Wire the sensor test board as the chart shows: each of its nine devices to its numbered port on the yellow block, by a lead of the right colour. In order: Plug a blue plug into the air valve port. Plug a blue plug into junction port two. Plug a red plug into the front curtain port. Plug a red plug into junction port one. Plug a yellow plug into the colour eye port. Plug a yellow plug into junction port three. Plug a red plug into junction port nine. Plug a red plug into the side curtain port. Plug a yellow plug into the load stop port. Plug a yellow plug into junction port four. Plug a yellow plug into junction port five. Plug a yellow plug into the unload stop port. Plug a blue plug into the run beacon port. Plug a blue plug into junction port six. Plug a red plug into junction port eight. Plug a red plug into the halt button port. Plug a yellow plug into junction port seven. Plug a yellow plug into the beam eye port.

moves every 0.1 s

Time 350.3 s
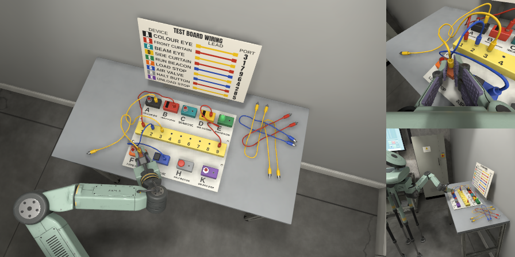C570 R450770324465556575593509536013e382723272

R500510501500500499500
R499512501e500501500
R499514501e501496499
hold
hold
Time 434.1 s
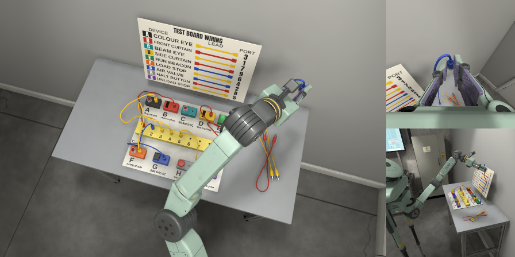C570 R572671340570543557563500423013e488711261

hold
hold
hold
hold
hold
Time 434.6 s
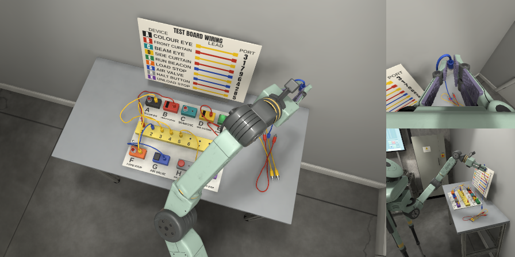C570 R572671340570543557563500423013e488711261

hold
hold
hold
hold
hold
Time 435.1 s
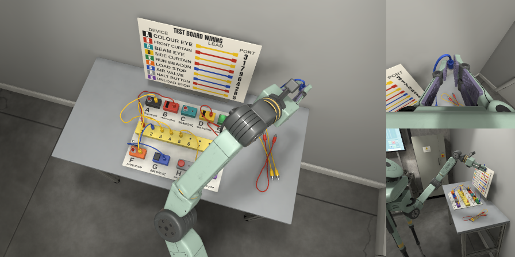C570 R572671340570543557563500423013e488711261

hold
hold
hold
hold
hold
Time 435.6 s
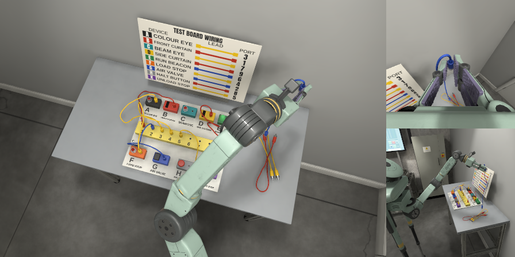C570 R572671340570543557563500423013e488711261

hold
hold
hold
hold
hold
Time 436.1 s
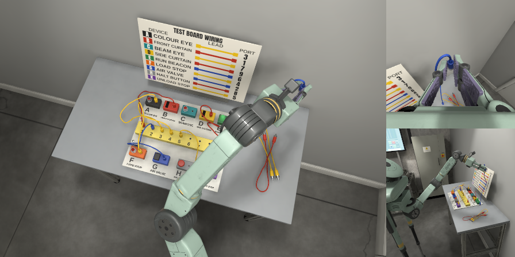C570 R572671340570543557563500423013e488711261

hold
hold
hold
hold
hold
